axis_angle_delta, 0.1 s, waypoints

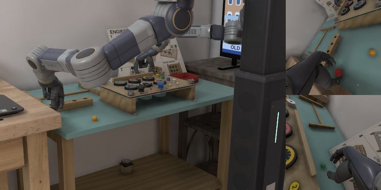R 650 -121 66, 0 0 -100, 78 63 0, 31, tips 15 24 124, 24 69 125, 6 70 126, -10 40 66, -21 39 59. L 469 421 47, 0 0 -100, -76 65 0, 42, tips 14 -19 125, 23 -75 125, 6 -75 125, -10 -40 66, -21 -39 60. Base. Camera -841 1024 500, 76 -58 -27, -61 -80 1

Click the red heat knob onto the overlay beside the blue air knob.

right position: 0.0 0.8 -1.2; rotation: -0.12 0.09 0.99 0.5; thumb: 0.0 0.0 0.0; index: 0.0 0.0 0.0; middle: 0.0 0.0 0.0; ring: 0.0 0.0 0.0; little: 0.0 0.0 0.0
left position: 0.1 0.0 0.0; rotation: -0.33 -0.37 0.87 0.5; gripper: 4.2; thumb: 0.0 0.0 0.0; index: 0.0 0.0 0.0; middle: 0.0 0.0 0.0; ring: 0.0 0.0 0.0; little: 0.1 0.0 -0.1
base: 0.0 0.0 0.0
